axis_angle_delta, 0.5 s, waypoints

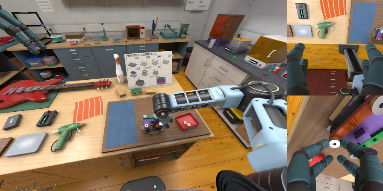R 395 -171 952, 19 -23 -96, 77 64 0, 16, tips 19 -17 131, 19 15 131, -19 12 130, -19 -12 130. L 476 304 1351, 0 0 -100, 0 -100 0, 112, tips 19 66 131, 19 -66 131, -19 -66 131, -19 66 131. Base. Head -10 45. Camera 133 -14 1448, 69 -12 -71, -17 -98 0

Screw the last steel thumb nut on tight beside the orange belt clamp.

right position: -1.9 -0.1 0.0; rotation: 0.00 0.00 -1.00 72.3; gripper: 0.0; thumb: 0.0 1.5 -0.5; index: 0.0 -2.2 -1.0; middle: 0.0 -1.6 -0.8; ring: 0.0 1.6 -0.8
left position: 0.0 0.0 0.0
base: 0.0 0.0 0.0
